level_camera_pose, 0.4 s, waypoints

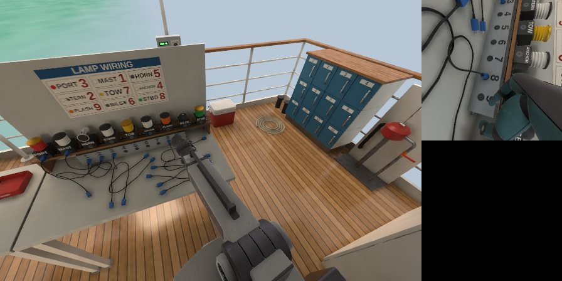R -182 729 711, 29 64 71, -93 0 38, 13, tips 15 25 122, 15 70 123, 6 36 85, -9 32 78, -18 32 69. Base. Camera 836, 0 71 71, 100 0 0
R455682428529564571407500538013t500500500i500500500m500500500r500500500l500500500 B500500500

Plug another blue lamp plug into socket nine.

R469680424561563548438500579013i501500500m500501501l500501502
